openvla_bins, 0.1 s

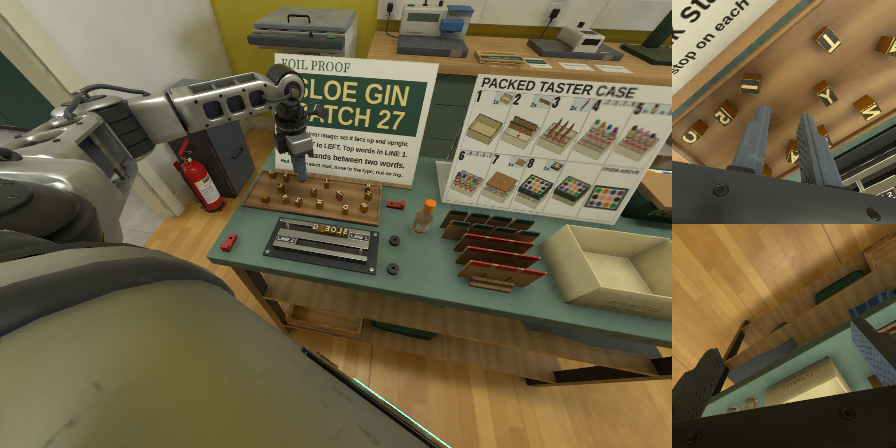R 418 155 129, 0 62 79, -85 -41 32, 110. L -96 -139 598, 1 62 78, 48 69 -55, 25. Base. Head 31 52. Camera 453, 0 -62 -79

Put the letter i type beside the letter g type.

128 128 128 128 128 128 255 126 125 136 128 123 122 57 128 128 128 128 128
